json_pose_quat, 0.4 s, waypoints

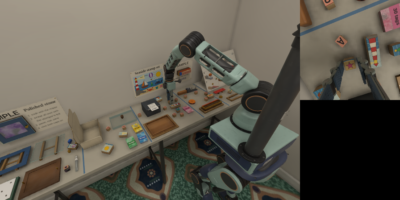R 588 89 839, 0 0 -100, -100 9 0, 38. Base. Camera -219 574 1519, 76 -29 -58, -42 -90 -11
{"arm": {"position": [0.588, 0.089, 0.839], "rotation": [0.001, 0.675, -0.738, 0.000], "gripper": 0.038}, "base": [0.000, 0.000, 0.000]}

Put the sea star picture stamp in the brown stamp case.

{"arm": {"position": [0.588, 0.089, 0.840], "gripper": 0.021}, "base": [0.001, -0.001, 0.000]}
